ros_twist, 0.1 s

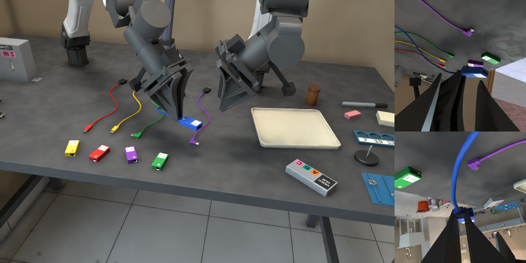R 411 164 82, 25 66 -71, -92 39 4, 10. L 379 261 118, 12 -70 -71, 95 28 -11, 44. Camera 983 344 445, -81 -18 -56, -25 97 4

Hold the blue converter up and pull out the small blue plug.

right_twist: {linear: {x: -0.036, y: -0.026, z: 0.044}, angular: {x: 0.00, y: -0.01, z: 0.66}}
right_gripper: {position: 0.000}
left_twist: {linear: {x: 0.011, y: -0.018, z: 0.002}, angular: {x: -0.01, y: -0.38, z: -0.60}}
left_gripper: {position: 0.044}
